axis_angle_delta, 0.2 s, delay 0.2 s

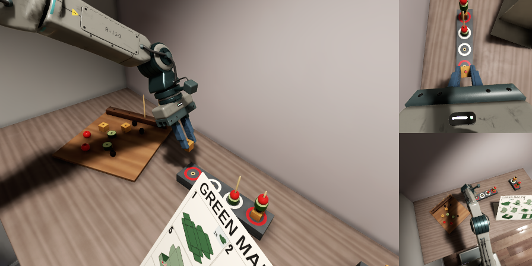R 705 -155 154, 8 -49 -87, -99 -16 0, 22. Base. Camera 363 -480 547, 61 51 -61, 68 -72 8

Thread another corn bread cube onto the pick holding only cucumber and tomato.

position: 1.5 -9.1 2.0; rotation: -0.03 -0.14 -0.99 2.8; gripper: 2.1
base: 0.0 0.0 0.0
